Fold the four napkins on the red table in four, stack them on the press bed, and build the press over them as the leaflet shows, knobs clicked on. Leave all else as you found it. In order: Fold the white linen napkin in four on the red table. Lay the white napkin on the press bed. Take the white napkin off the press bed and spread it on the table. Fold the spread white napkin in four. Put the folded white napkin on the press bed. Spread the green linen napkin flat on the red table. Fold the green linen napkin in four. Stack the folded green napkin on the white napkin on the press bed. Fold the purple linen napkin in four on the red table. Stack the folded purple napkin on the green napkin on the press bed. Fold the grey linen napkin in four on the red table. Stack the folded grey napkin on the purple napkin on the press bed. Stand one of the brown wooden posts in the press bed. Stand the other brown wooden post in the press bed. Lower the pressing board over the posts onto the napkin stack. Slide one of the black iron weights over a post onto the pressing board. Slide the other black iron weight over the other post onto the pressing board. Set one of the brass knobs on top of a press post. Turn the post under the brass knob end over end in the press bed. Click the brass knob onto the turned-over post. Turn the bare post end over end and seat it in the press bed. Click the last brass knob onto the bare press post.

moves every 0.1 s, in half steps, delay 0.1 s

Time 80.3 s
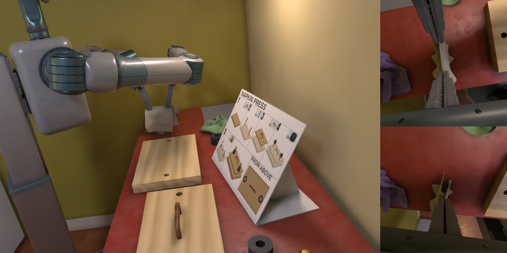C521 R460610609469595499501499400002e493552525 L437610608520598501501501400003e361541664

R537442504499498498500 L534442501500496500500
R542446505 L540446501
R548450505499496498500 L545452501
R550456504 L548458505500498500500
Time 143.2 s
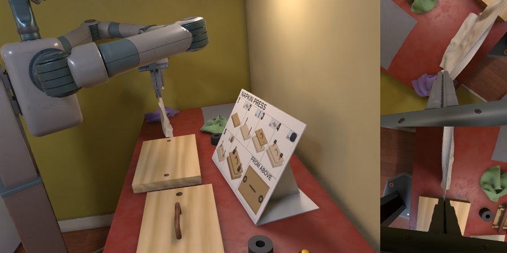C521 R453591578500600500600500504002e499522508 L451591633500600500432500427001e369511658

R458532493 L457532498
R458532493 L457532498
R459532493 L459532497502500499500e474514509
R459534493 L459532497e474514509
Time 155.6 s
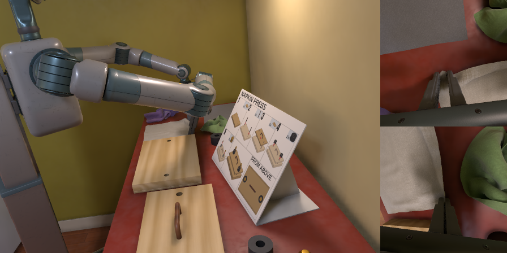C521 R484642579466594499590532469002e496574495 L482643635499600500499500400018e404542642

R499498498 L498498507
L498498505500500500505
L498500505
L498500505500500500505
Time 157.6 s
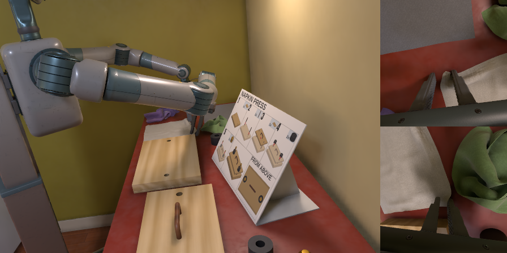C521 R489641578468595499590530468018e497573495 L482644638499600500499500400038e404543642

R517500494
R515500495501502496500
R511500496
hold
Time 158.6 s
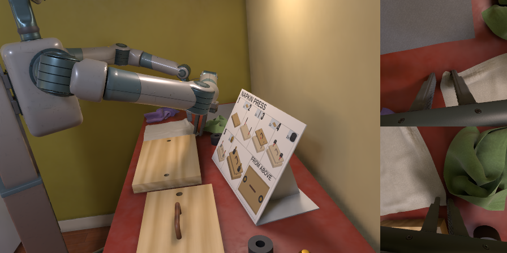C521 R492640578471596499590526466018e498571494 L482643638499600500499500400038e403542642

R498422501500504481500 L489430493499482498500
R491420499500500481500 L484426491500474500500
R480428498500494483500 L477430489500464500497e482454515
R466436499501490485500 L466434488500458500500
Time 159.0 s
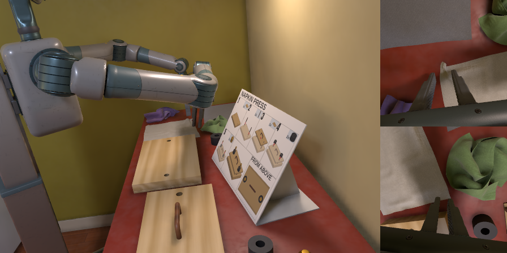C521 R492628578482598499592517464018e501564494 L481632637500600500510500401037e400535646

R451440500503488484500 L459438487500454500500
R441444499503488484500 L452442485498454501500
R434450498501488485500 L449446486498452501496
R432456498501488485500 L447452487498454501500
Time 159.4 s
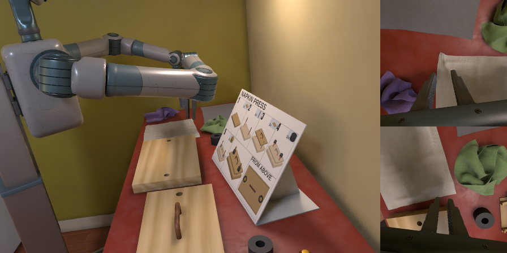C521 R484619578491600500595508470018e502560495 L474623635501600500536500407031e393528650

R432464498501488485500e497458528 L449458486500454500500
R437470501502486489500 L451464485501454502500
R441474501501486491500 L452468485501454502496
R443480501501486496500 L454472484499452503500
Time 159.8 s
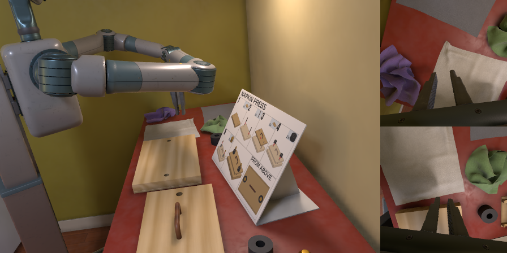C521 R473613579499600500597501477018e501554499 L466616634501600501559500419027e386522653

R446482502499486498500 L457476485498454501500
R446484502500484500500 L457476487500454500500e474478509
R446484504500484500500 L457478485500454500497
R446486504501484502500 L457478485500454500500
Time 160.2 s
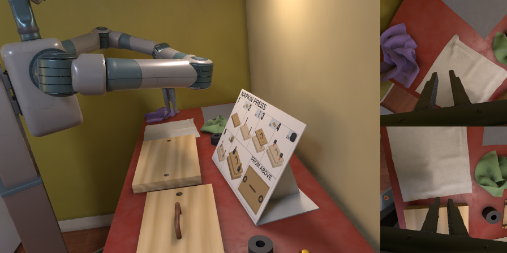C521 R464610579501600500599499485018e499553504 L459612632500600501578500438024e380519655

R447486506501484502500 L458480483500454500500
R447488506498484501500e489478529 L459482485500454500500
R449490507500484500500e490466531 L459486485500454500497
R452492508500486500500e488468532 L462488488498456501500
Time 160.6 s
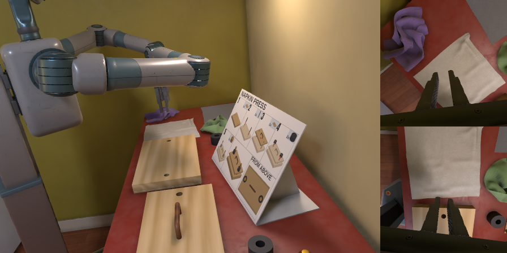C521 R456608581501600500600499495018e497550509 L452609629501600501592500461021e374516657

R456494507500488500500 L464492487498460501500
R464496506500490500500 L473494488501468502500
R473498503500492500500 L478496491501476502500
R485498499 L487496494500484500500
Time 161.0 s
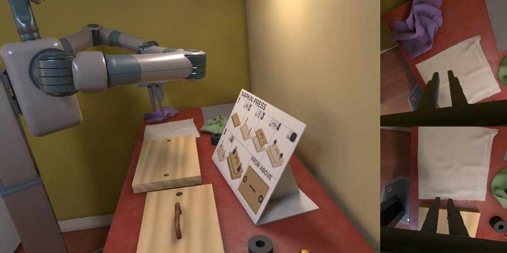C521 R449608582501600500600499502018e495547513 L447608628500600500598500482021e371515658

L494496496500492500500
hold
R497498499
hold
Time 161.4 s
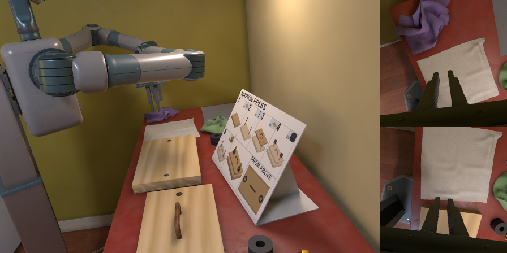C521 R447608583501600500600499503018e495547513 L446608628500600500599500487021e370515658

hold
R506510494501498502503 L505510502500498500500
R516524490501498502508 L511522507500494500506
R528542484 L519540512500488500500
R534554482500498500506 L527554516500486500507
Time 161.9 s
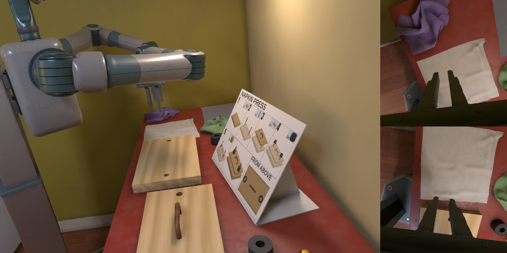C521 R449610582500600500600500504026e496549511 L447610629500600500599500489027e372517658

R538562481500496500500 L527564518500484500500e533534493
R534566482500496500505 L525566519500482500505
R528570484500496500500 L522568516500482500500
R525570485500496500503 L519568512502482499500
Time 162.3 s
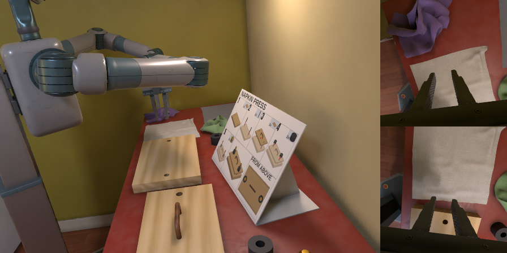C521 R455621579500600500600500506037e498555506 L451621632499600500600501498038e377523657

R519572489 L516570509501486497500
R518570490 L513570508501488497500
R514568491502498499500 L511568507
R510564492 L506562504500496500503e523536492
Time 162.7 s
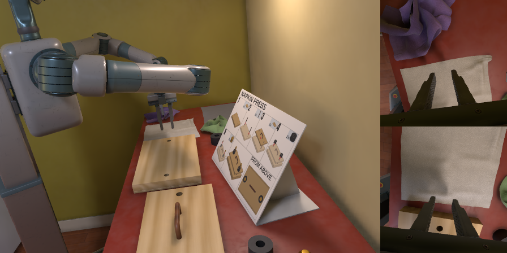C521 R458633578500600499600500507040e498561503 L454633634500600500600500506038e380531656

R507552496 L503552501
R503540497 L502538499
R501522497 L501522497
hold
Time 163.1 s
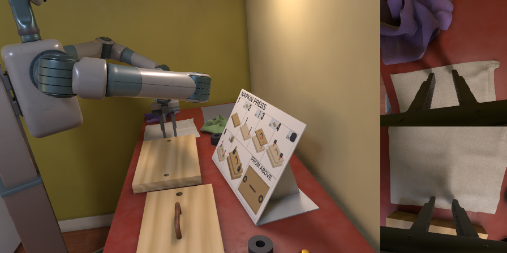C521 R460641577500600500600500508040e497566502 L455641635499600500600501507041e382534655

hold
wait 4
L499498498
R499502498 L499500498
R499504498 L499504498
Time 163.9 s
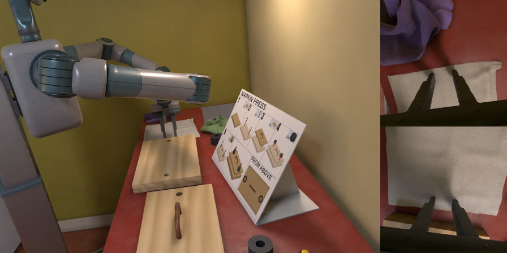C521 R459642577500600500600500508040e497566502 L455642635500600500600500508041e382535655

R499506498 L499506498
R499506498 L499506498
R499506498 L499506498
R499506498 L499506496
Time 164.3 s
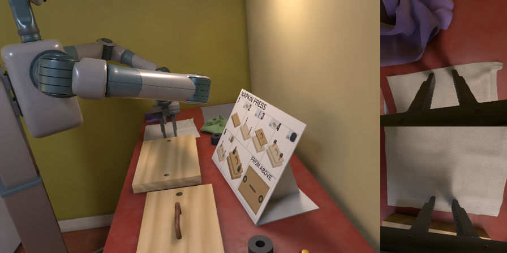C521 R459644577500600500600500508040e497567502 L455644635500600500600500508041e383536655

R499506498 L499506496
R499506496500500500494 L499506496500500500493
hold
hold
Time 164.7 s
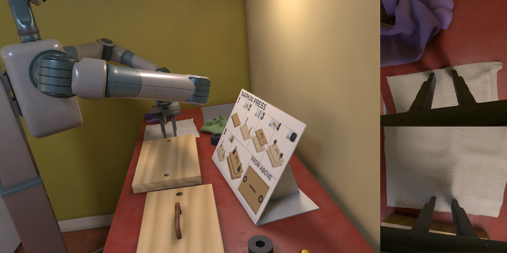C521 R459644577500600500600500508034e496567502 L455644635500600500600500508034e383536655

hold
R501504497501500502495 L499506496500500500495
hold
hold
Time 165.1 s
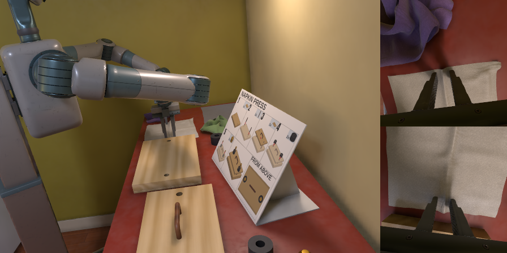C521 R459644577500600500600500508029e496567502 L455644635500600500600500508029e383536655

L497504497
R499504498500500500495 L497504497500500500495
hold
R499502496
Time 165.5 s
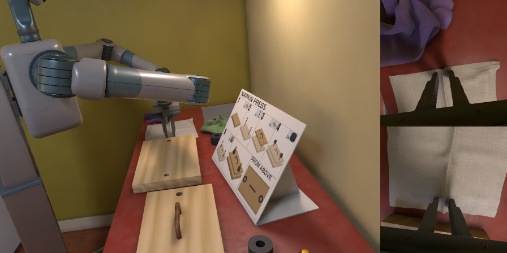C521 R460644577500600500600500508024e496567502 L455644635500600500600500508024e383536655

hold
R499504496500500500495 L499506498500500500495
hold
L499504498
hold
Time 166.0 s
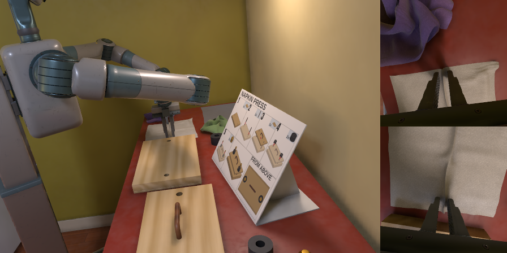C521 R459644577500600500600500508019e496567502 L455644635500600500600500508019e383536655

R499504498501500502495 L497504499498500501494
hold
L497504497
L497506497
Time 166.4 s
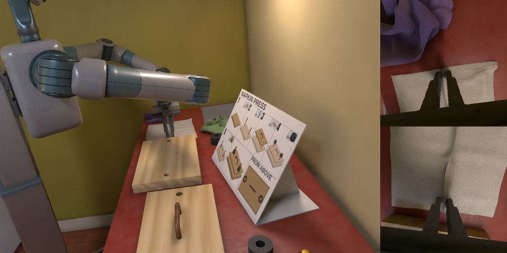C521 R459644577500600500600500508014e497567502 L455644635500600500600500508013e383536655

R499504498500500500493 L497506497500500500493
R499502498500500500493 L497504497500500500493
R499504498500500500495 L497504497500500500495
hold
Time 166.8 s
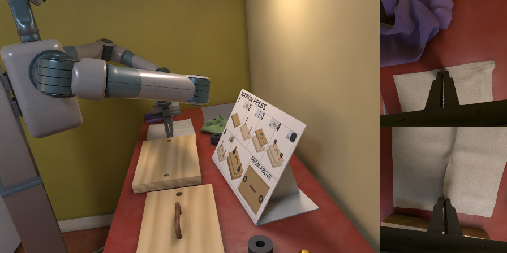C521 R460644577500600500600500508003e496567502 L455644635500600500600500508003e383536655

hold
hold
hold
L499506498
hold
hold
L497504497
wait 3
R499490496 L499492498
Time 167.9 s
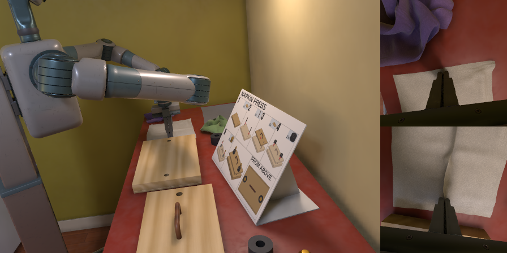C521 R460644577500600500600500508002e496567502 L455644635500600500600500508002e382536655

R499476496 L499476498
R499454498500502500500 L499454498501502502500
R499436496 L499436496
R497428497 L501428496
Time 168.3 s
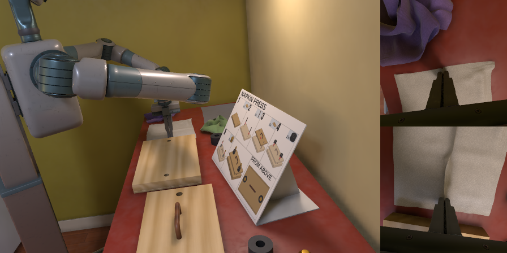C521 R460640578500600500600500507002e498564502 L455640635500600500600500507002e381533655

R499426496 L502426495
R501428497 L506426498e499458498
R506426498500502500500 L508426499500502500500
R510426499 L515426499
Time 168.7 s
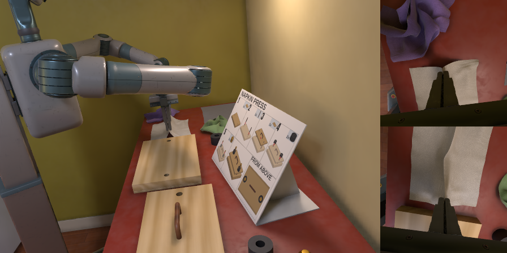C521 R459628577500600500600500507002e499557503 L456628635500600500600500507002e380526656

R518426498 L521426499
R525430500 L529428498
R532434500 L535434498
R536444500500502500500 L540444499500502500500
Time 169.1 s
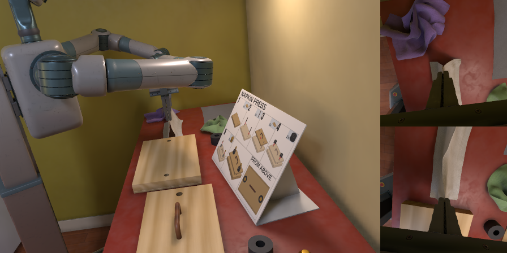C521 R463616578500600500600500506002e501550502 L459616635500600500600500506002e382521655

R540452501 L544452500
R547460501 L551458501
R553464501500502500500 L555466500500502500500e554492473
R559472501 L561472500e557494470
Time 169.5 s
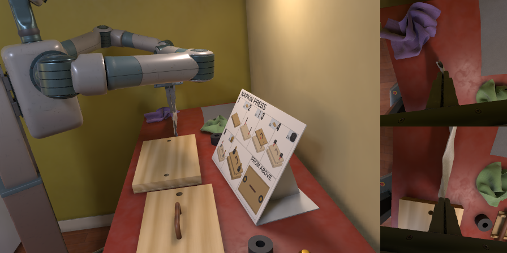C521 R470608578500600500600500505002e503545500 L467609636500600500600500505002e387519652

R559478499 L561478500502502499500
R551486499502502499500 L552484499502502499500
R540490499 L540490499
R523494500 L525494500
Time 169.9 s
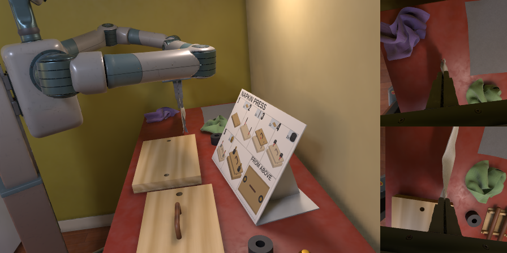C521 R479605579499600500600501504002e504543497 L477605636499600500600501504002e395518647

R512496498
hold
hold
hold
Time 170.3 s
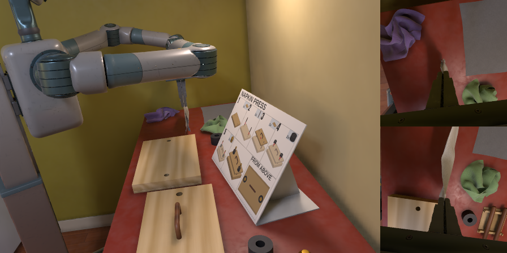C521 R481605579500600500600500504002e504542497 L479605636500600500600500504002e397518646

hold
hold
hold
hold
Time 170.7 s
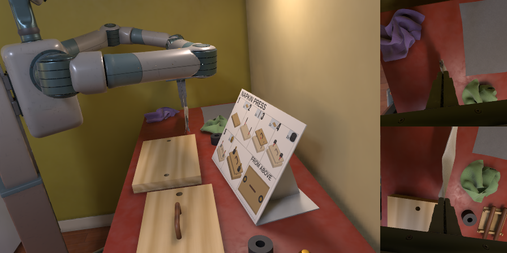C521 R482605579500600500600500504002e504542497 L479605636500600500600500504002e397518646

hold
hold
hold
hold
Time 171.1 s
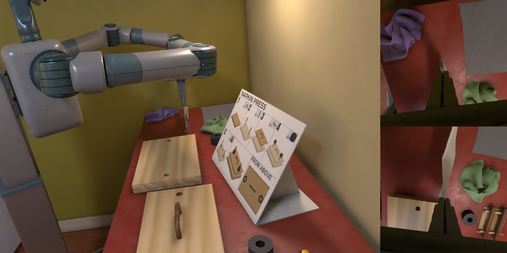C521 R482605579500600500600500504002e504542497 L479605636500600500600500504002e397518646

R484498497 L484496497
R468496498 L467494497
R446496497 L446494495
R431494496 L430494494
R422496495 L422496495e442490528
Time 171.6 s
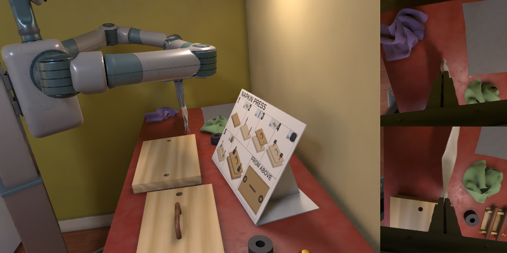C521 R476605579500600501600500504002e504542499 L474605636500600501600500504002e390517650

R418496495498500501500 L418496495e438488528
R418498495 L418496495
R420498494 L418496495
R420498494 L420496494
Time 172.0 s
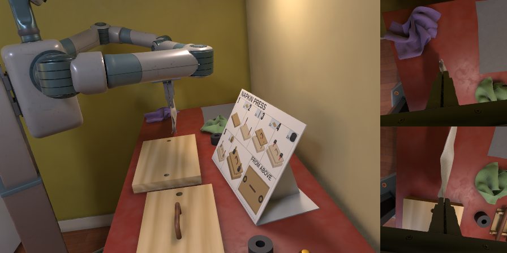C521 R463604578500600500600500504002e501543504 L461604635500600501600500504002e379515655

R420498494 L420496494
R418498495500500500500 L420498494498500501500
R420498494 L418500495
R418500495 L418500495e434498516
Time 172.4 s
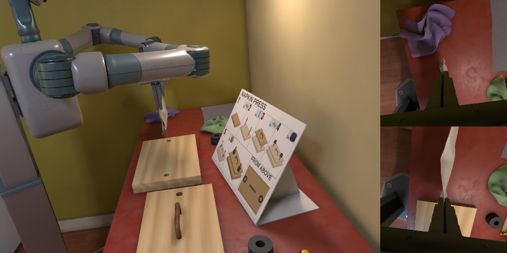C521 R450604578500600500600500504002e498544510 L447604635500600500600500504002e366515659

R420502494 L418500495
R420502494 L420500494
R420504494 L419504492
R420504494 L419504492
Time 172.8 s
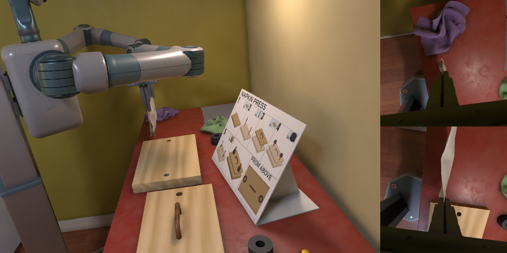C521 R436605577500600500600500504002e493545517 L434605635500600500600500504002e354515661

R420506494 L420504494
R424506494e466516541 L424504494
R430506492e465516540 L430506494
R443504494e471518531 L445504494
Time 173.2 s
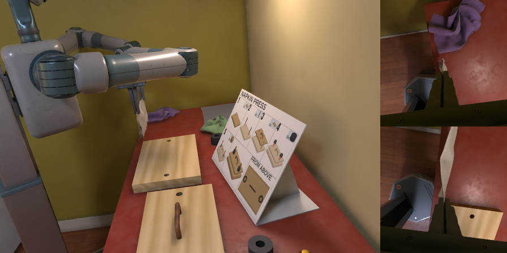C521 R423606577500600500600500504002e487547524 L421606634500600500600500504002e342517663

R458502493e475512526 L458504495
R475502496e484504516 L475500496
R488500496e494502506 L488500496
hold
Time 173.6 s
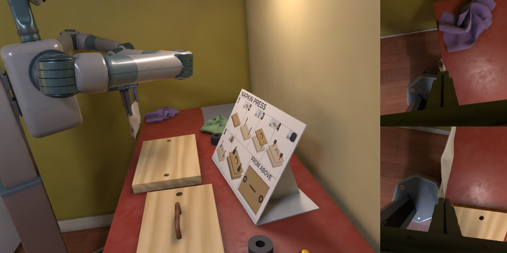C521 R417607576500600500600500504002e485548527 L414607634500600500600500504002e337518663

hold
hold
hold
hold
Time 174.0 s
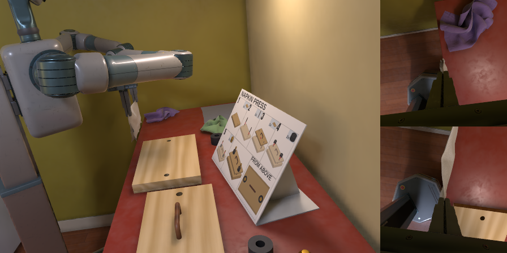C521 R416607576500600500600500504002e485548527 L414607634500600500600500504002e337518663

hold
hold
hold
R501500497
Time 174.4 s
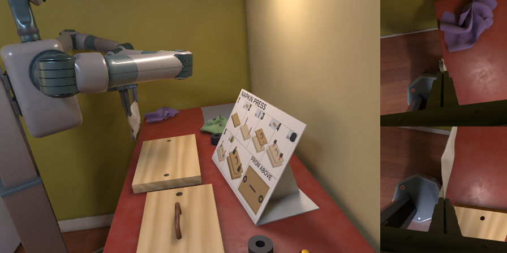C521 R416607576500600500600500504002e485548527 L414607634500600500600500504002e337518663

R506506498 L504504499501500502500
R512514498501502502500 L510514499
R520524497501502504500 L520524497501500504500
R527528499500504506500 L529530498502500506500
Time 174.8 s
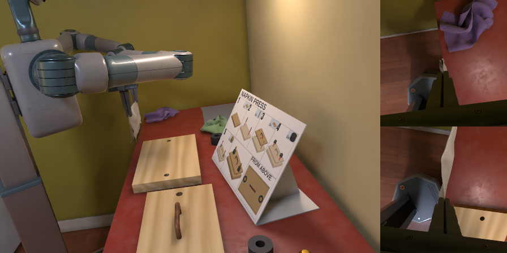C521 R418608576499600500600501504002e486549526 L415608634499600500600501504002e340518663

R534528499501504508500 L535528498503500508500
R537524498501504508500 L538524500501500510500
R542520498499504511500 L540520499501500510500
R542518498500506513500 L542516498499500511500
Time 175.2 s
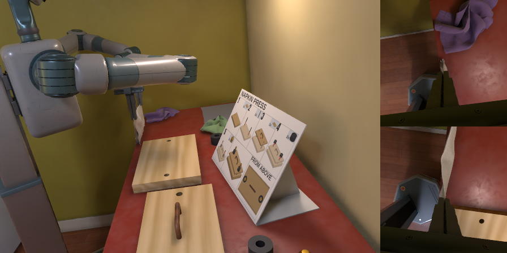C521 R423613577495600500600505502002e490553520 L421613634494600500600506504002e351519662

R544516500500506513500 L544514498499500511500e578502488
R546516499500506513500 L546514499500500513500e580500485
R546516499500506513500 L546514499500500513500e581502483
R544518498498506513500 L544516498500500513500
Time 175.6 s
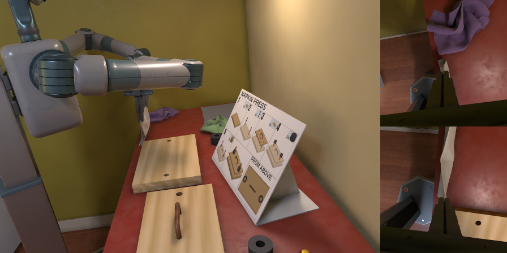C521 R431616577488599500599512498002e494557512 L428616634487599500599513504002e363519660

R542518500498506513500 L542518498500500513500
R542520498498506513500 L540520499500500513500
R540522499498506513500 L542522498501500515500
R542524498498506513500 L540522499501500515500
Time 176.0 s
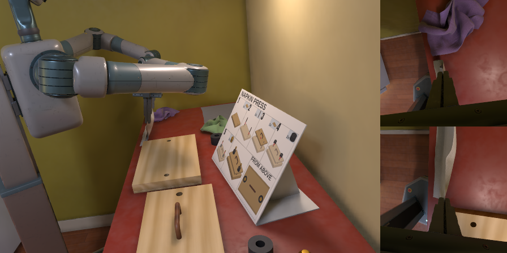C521 R438619577480598499598520495002e497560506 L436619635480598499598520504002e375522657

R540524499499506515500 L540524499501500515500
R540524499499506515500 L540524499500500513500
R538526500499506515500 L537526498501500515500
R536526500498506513500 L537526498501500515500
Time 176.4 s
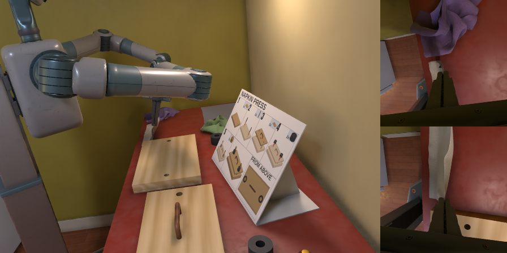C521 R445624577471596498596528491002e498564500 L442624635471596499596529504002e387525653

R536528500498506513500 L535528498501500515500
R535528498499506515500 L535528498501500515500
R535530498499506515500 L534528499501500515500
R535530498497508516500 L535530498501500515500
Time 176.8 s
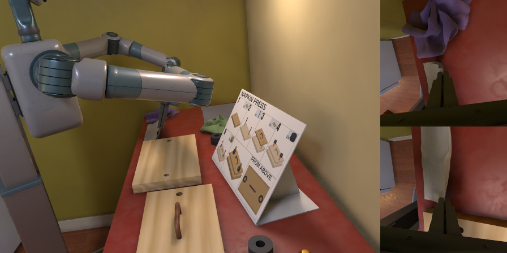C521 R451629578463593498592536488002e498568497 L448629635463593499593537504002e398531647

R533532497497508516500 L534532499501500515500
R532532500496508514500 L534532499501502515500
R532532500496506514500 L532532500501500515500
R532532500496506514500 L531532498501500515500
